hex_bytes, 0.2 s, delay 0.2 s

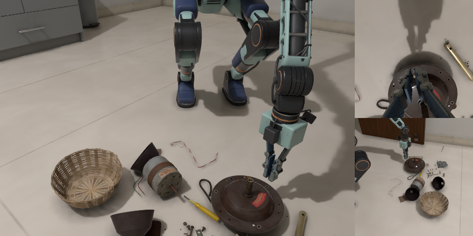R 264 538 578, 0 100 0, 58 0 -82, 8. Camera 636, 0 53 85, 100 0 0

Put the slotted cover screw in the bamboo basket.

78E7936C47FD7D27D5FFF
